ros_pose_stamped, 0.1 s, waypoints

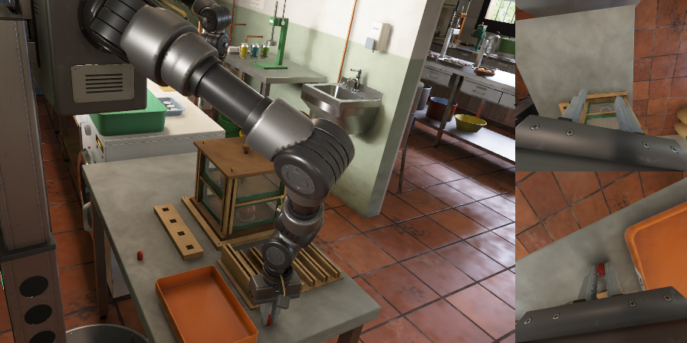R 326 -453 19, 0 0 -100, -96 27 0, 15. L 536 254 305, 0 0 -100, 91 -41 0, 50. Base. Camera -183 -975 762, 56 70 -45, 81 -57 12
right_pose: {position: {x: 0.3261, y: -0.4527, z: 0.0195}, orientation: {x: -0.604, y: 0.797, z: 0.001, w: 0.002}}
right_gripper: {position: 0.0153}
left_pose: {position: {x: 0.5356, y: 0.2536, z: 0.3055}, orientation: {x: 0.839, y: 0.544, z: 0.001, w: 0.000}}
left_gripper: {position: 0.0502}
base: {forward: 0.0000, left: 0.0000, turn_left: 0.000}

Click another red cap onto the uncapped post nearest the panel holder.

right_pose: {position: {x: 0.3289, y: -0.4404, z: 0.0640}, orientation: {x: -0.604, y: 0.797, z: 0.000, w: 0.002}}
right_gripper: {position: 0.0000}
left_pose: {position: {x: 0.5355, y: 0.2538, z: 0.3055}, orientation: {x: 0.839, y: 0.544, z: 0.001, w: 0.000}}
base: {forward: -0.0001, left: 0.0000, turn_left: 0.000}
